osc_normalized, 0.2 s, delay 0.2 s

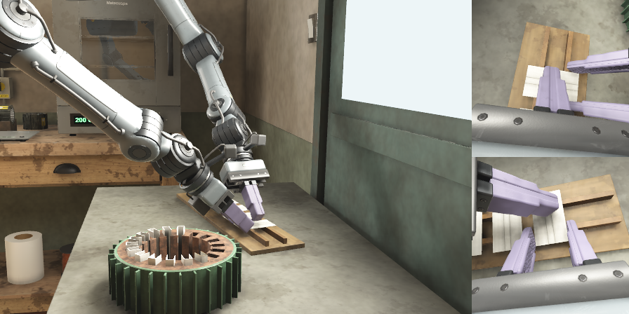R 465 -77 36, 51 48 -71, 69 -73 0, 45. L 493 -49 48, 49 -51 -71, -72 -69 0, 0. Base. Camera 785 -1033 353, -32 93 -18, 94 33 1

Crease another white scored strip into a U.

[0.009, 0.009, 0.002, 0.000, 0.000, 0.000, 0.16, 0.007, -0.007, -0.015, 0.000, 0.000, 0.000, 1.00, 0.000, 0.000, 0.000]
